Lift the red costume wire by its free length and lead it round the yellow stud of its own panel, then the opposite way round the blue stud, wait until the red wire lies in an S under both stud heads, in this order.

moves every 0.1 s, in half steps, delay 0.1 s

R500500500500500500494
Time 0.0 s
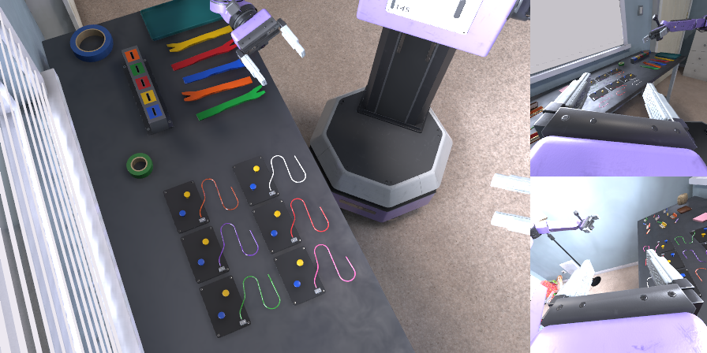C564 R508748436557512419419527447094e488746564 L605745357404507527528533590094e691707412

R502506492497500516500
R503514478494502542493
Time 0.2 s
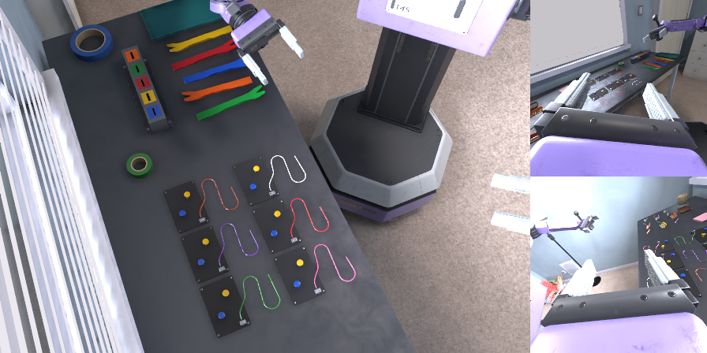C564 R508748436557512419419527447088e488746564 L605745357404507527528533590094e691707412

R506526460493502572500
R504534446492500598494
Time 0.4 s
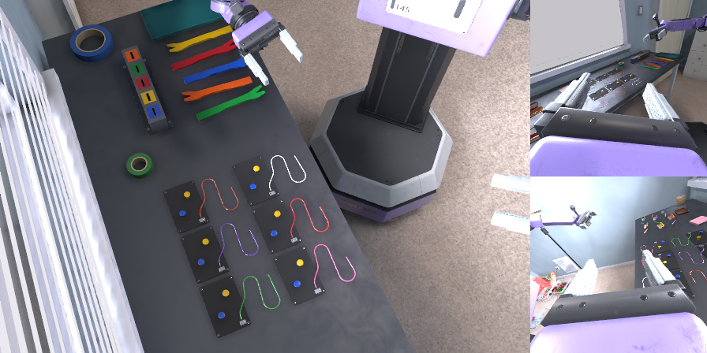C564 R508749435556515419418521447081e487745563 L605745357404507527528533590094e691707412

R507538436491494612500
R507540430493488620494
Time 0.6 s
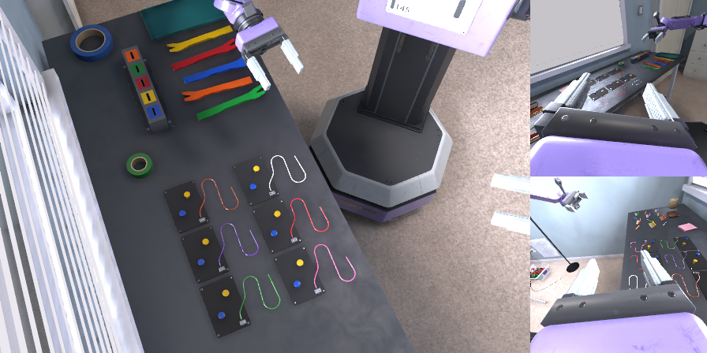C564 R508752431551526418415501447075e484742560 L605745357404507527528533590094e691707412

R513540431495480620500
R517540433499476620493
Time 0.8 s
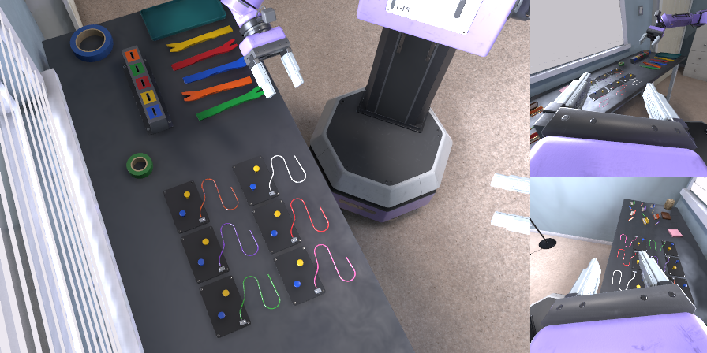C564 R509756425541543419424467444069e480738555 L605745357404507527528533590094e691707412

R523540439501468618500
R526542447505462616494
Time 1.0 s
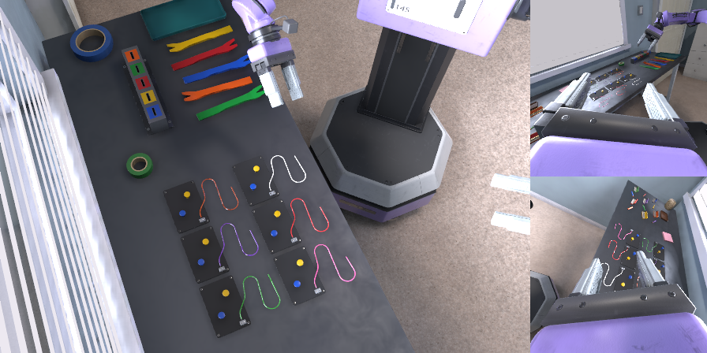C564 R511759420531554422442446439062e476735546 L605745357404507527528533590094e691707412

R528544449511456613500
R528544449515450609493
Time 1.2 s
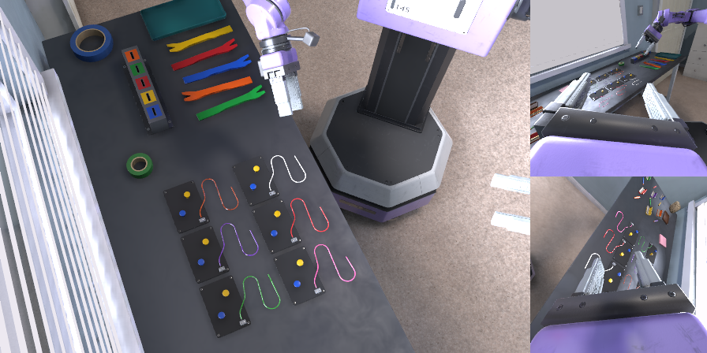C564 R513763416521564426468433433056e472734537 L605745357404507527528533590094e691707412

R526546445519444603500
R527548441522438597494
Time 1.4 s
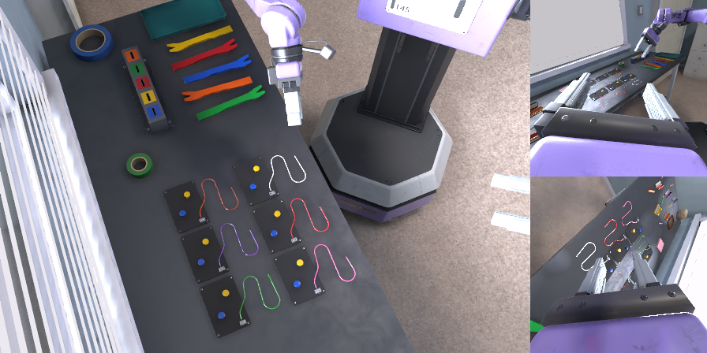C564 R515766412511572431497431428049e470731526 L605745357404507527528533590094e691707412

R527550437526432591500
R529550433528426585494
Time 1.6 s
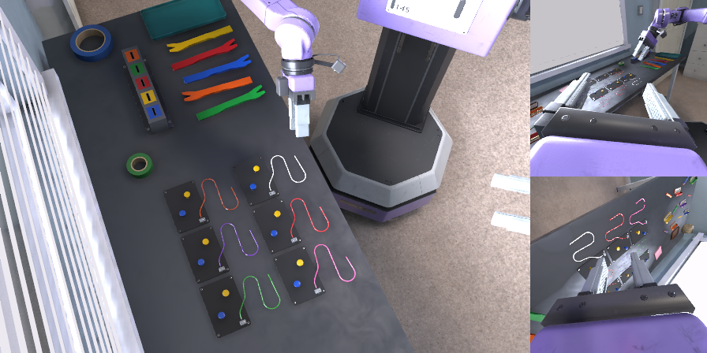C564 R517770407502578437527439426043e469729515 L605745357404507527528533590094e691707412

R531552431531422577500
R531556431533416568493e546490368
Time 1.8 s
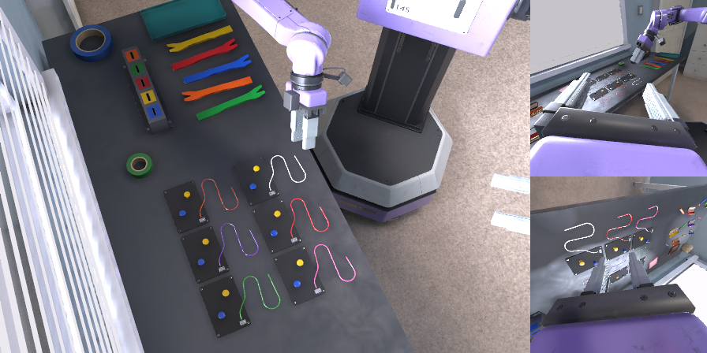C564 R519774402496582443554454429037e471726503 L605745357404507527528533590094e691707412

R533558431537414558500e549502378
R533562433542412550500
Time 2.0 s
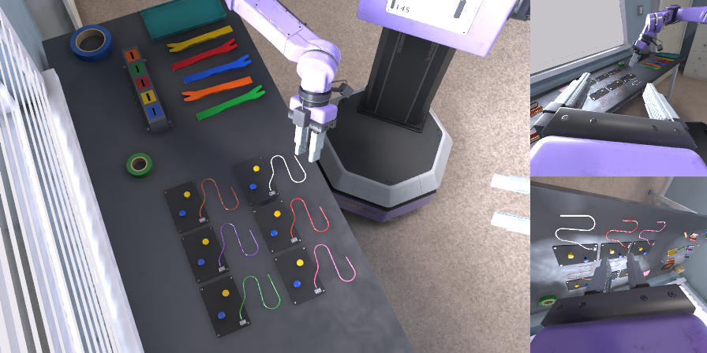C564 R521777397493585448571468437030e474725493 L605745357404507527528533590094e691707412

R535566435546410540500
R535570437551408532500e573522391
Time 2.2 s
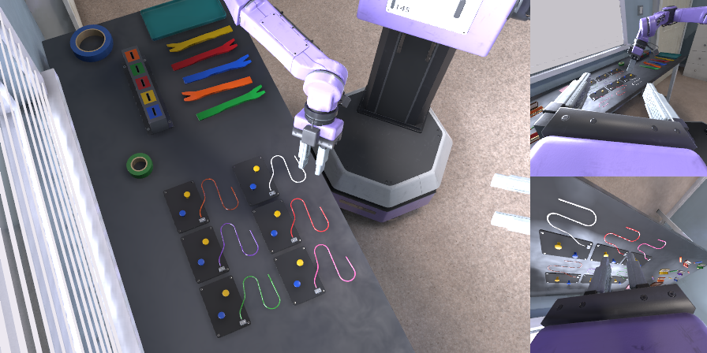C564 R524783391491591459590490458030e478725483 L605745357404507527528533590094e691707412

R535572443551410522500e579532397
R532572449547414514500e580542407
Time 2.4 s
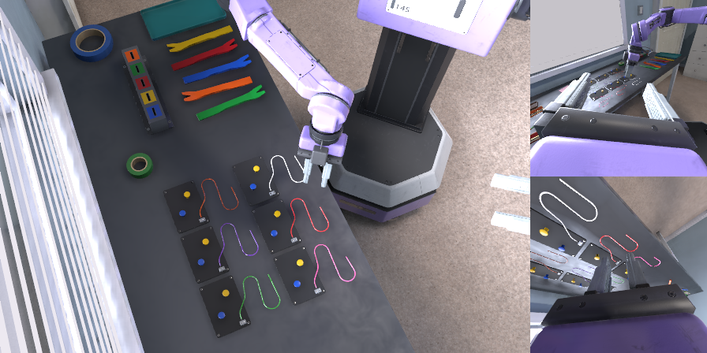C564 R526789386492595470598502481030e483726474 L605745357404507527528533590094e691707412

R528570457542424506500e578546421
R523566467536432500500e573548433
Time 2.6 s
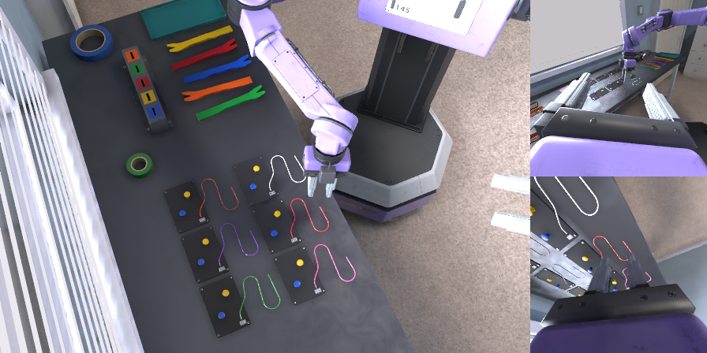C564 R529794382494598481600507504030e490729466 L605745357404507527528533590094e691707412

R517564477530444495500e562552451
R513562485524454495500
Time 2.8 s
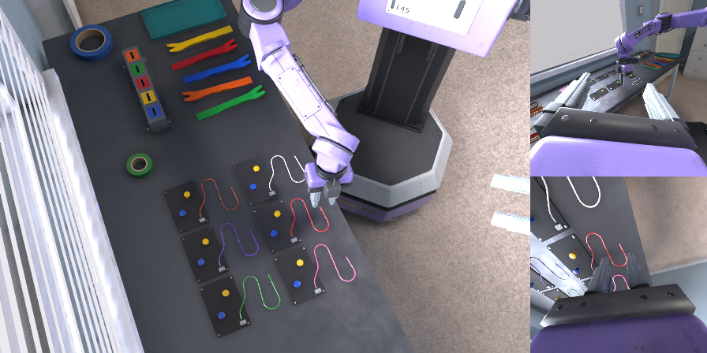C564 R530800379497600491597505523030e495733461 L605745357404507527528533590094e691707412

R508548492516468495500
R504532496
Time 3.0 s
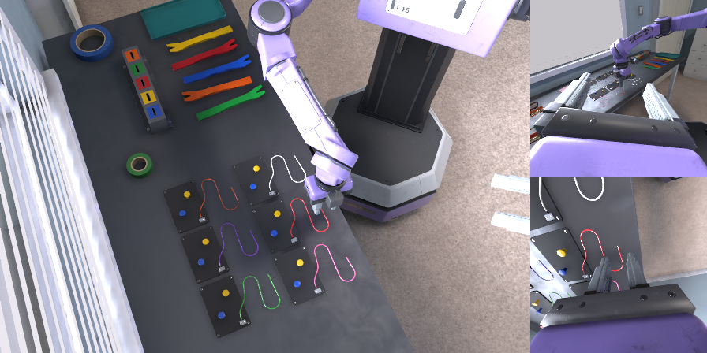C564 R532804378499600498594502535030e500737457 L605745357404507527528533590094e691707412

hold
R500504500500496500500
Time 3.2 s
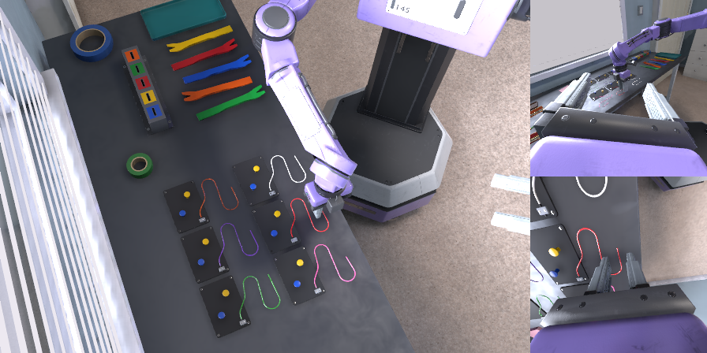C564 R532807377500600500592500540030e502739456 L605745357404507527528533590094e691707412

hold
hold
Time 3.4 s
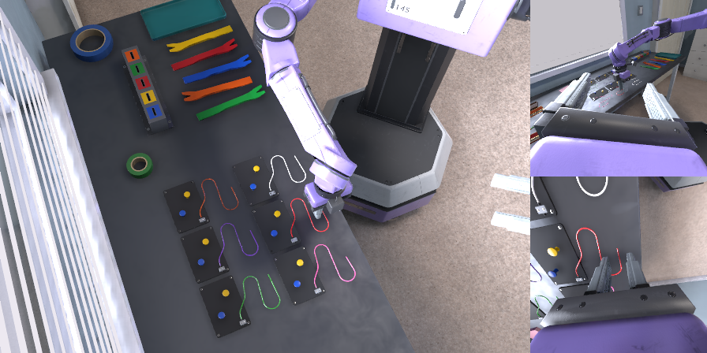C564 R532807377500600500592500540030e503739455 L605745357404507527528533590094e691707412

R500500500500500500486
R500502500
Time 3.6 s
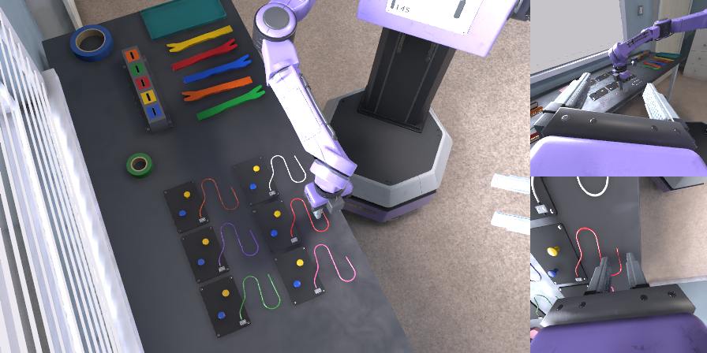C564 R532807378500600500591500541030e503739455 L605745357404507527528533590094e691707412

R502506500500502500500
R504510502
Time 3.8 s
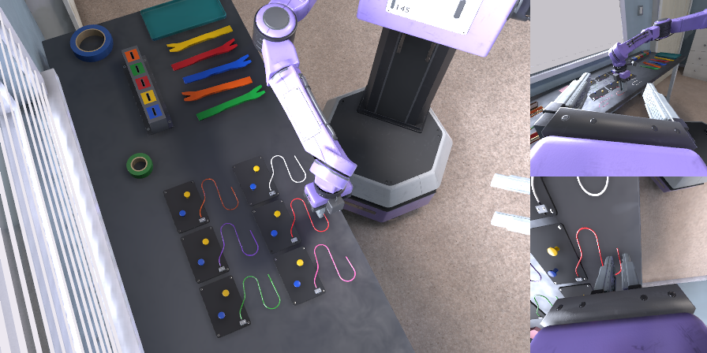C564 R532807377500600500591500541016e503739455 L605745357404507527528533590094e691707412

R504512502
R504512502
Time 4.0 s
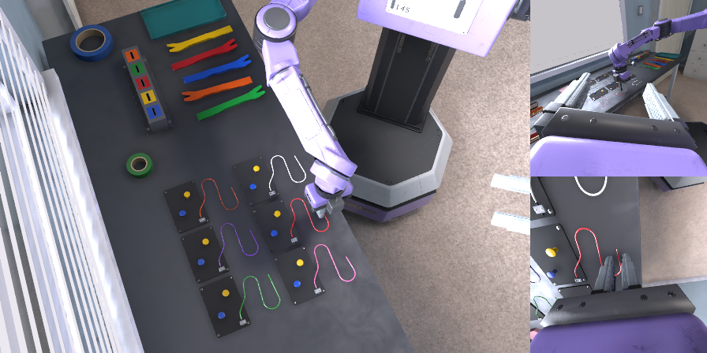C564 R532808378500600500592500540016e503740455 L605745357404507527528533590094e691707412

R502512502
R500512502
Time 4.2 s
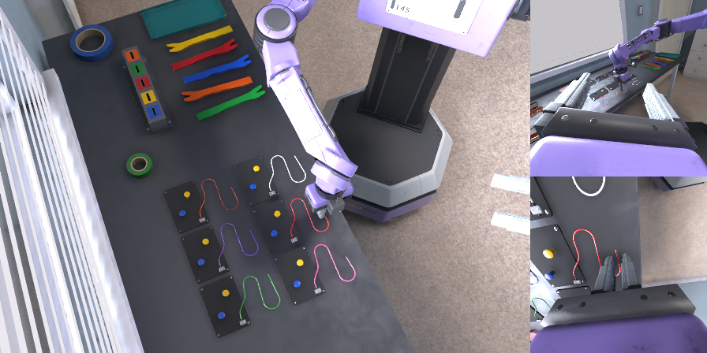C564 R532809378500600500592500540016e503740455 L605745357404507527528533590094e691707412

R500512500
R500510500
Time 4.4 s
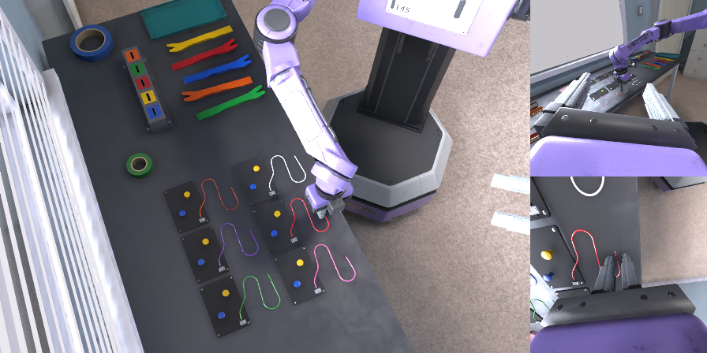C564 R533810378500600500592500540016e503740455 L605745357404507527528533590094e691707412

R500508500
R500508500
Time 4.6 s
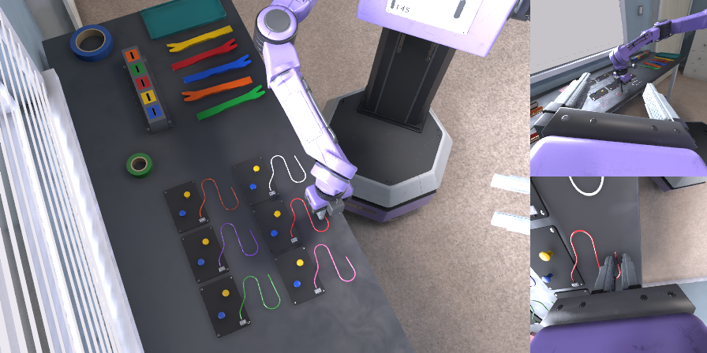C564 R532811378500600500592500540016e503741455 L605745357404507527528533590094e691707412

R500508500
R500508500
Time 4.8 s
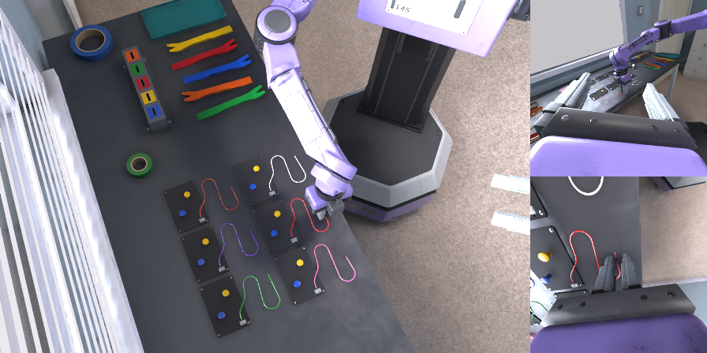C564 R533811378500600500592500540016e503741455 L605745357404507527528533590094e691707412

R500508500
R500508500
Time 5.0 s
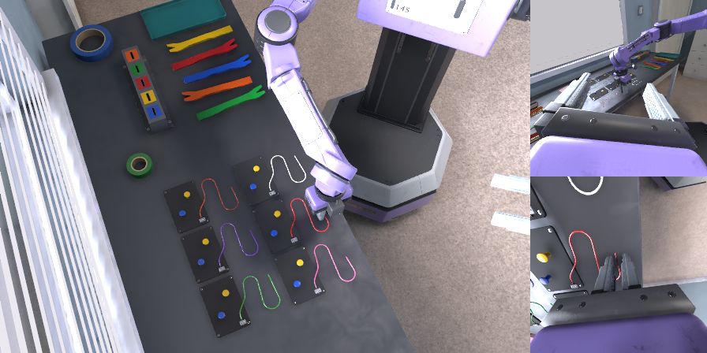C564 R532812378500600500592500540016e504741455 L605745357404507527528533590094e691707412

R500510500
R500500500
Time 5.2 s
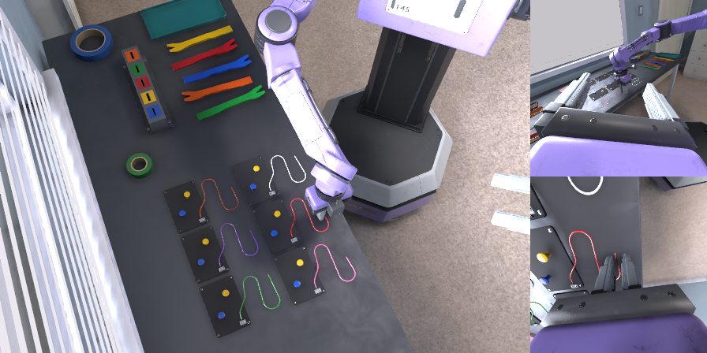C564 R533812378500600500592500540016e504741455 L606745357404507527528533590094e691707412

hold
hold
hold
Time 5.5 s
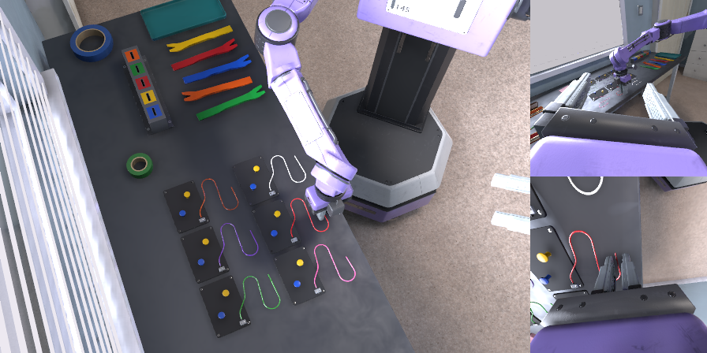C564 R532812378500600500592500540016e504741455 L605745357404507527528533590094e691707412

hold
hold
R500500500500500500484
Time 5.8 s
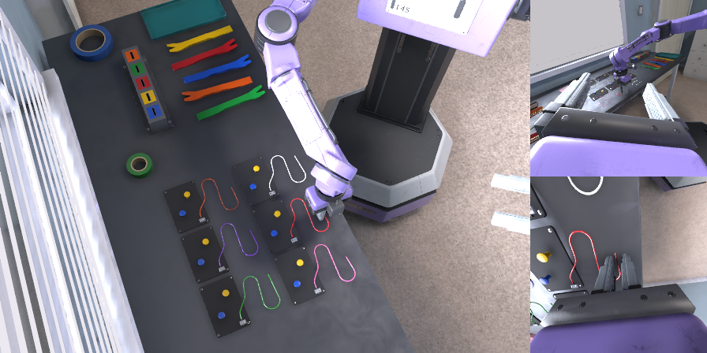C564 R533812378500600500592500540016e504741455 L605745357404507527528533590094e691707412

hold
hold
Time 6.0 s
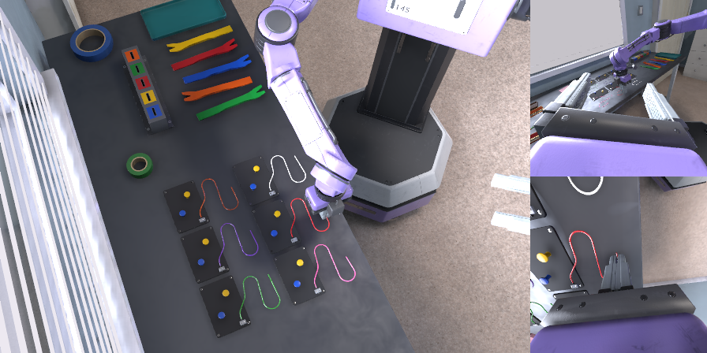C564 R532812378500600500592500540000e504741455 L605745357404507527528533590094e691707412

hold
R498496500
R500490500
R498480504
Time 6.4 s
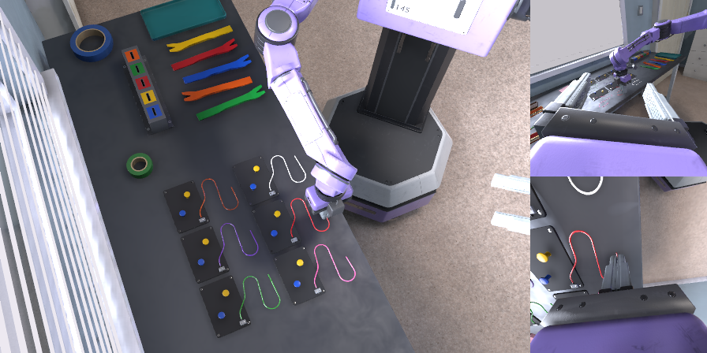C564 R533812378500600500592500540000e504741455 L605745357404507527528533590094e691707412

R496470510
R495470512
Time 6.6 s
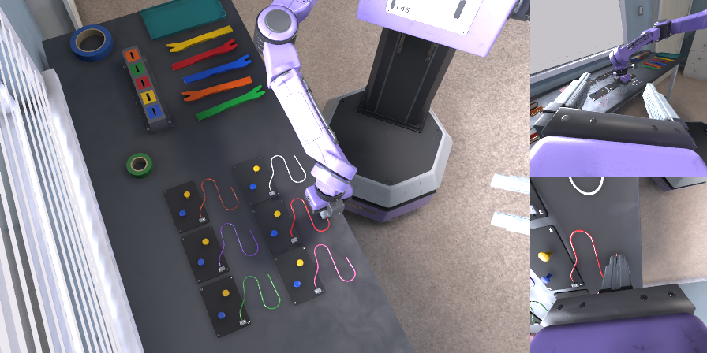C564 R533811378500600500592500540000e503740455 L605745357404507527528533590094e691707412

hold
hold
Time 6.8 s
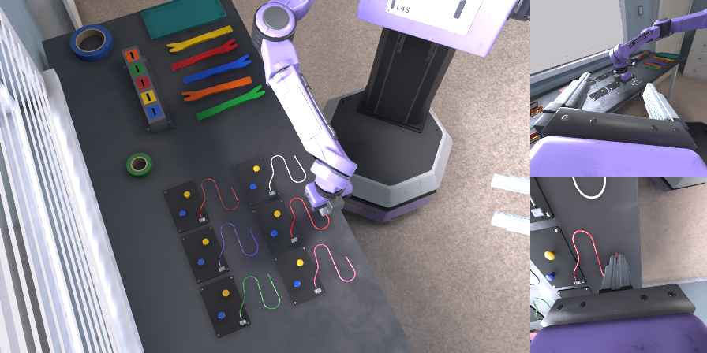C564 R532808379500600500592500540000e502739456 L605745357404507527528533590094e691707412

hold
hold
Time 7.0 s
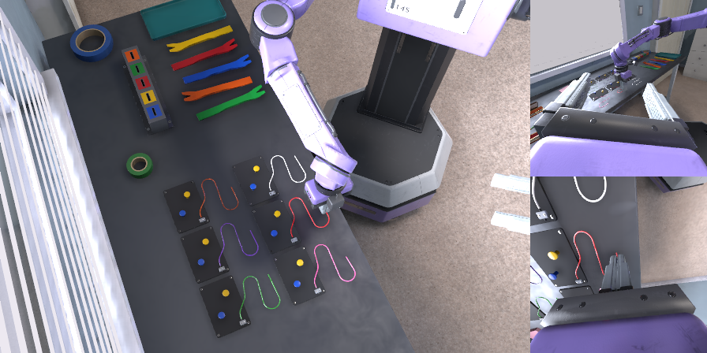C564 R532807379500600500592500540000e501738456 L605745357404507527528533590094e691707412

R485494527492500504500
R472488555482500505500e423486559
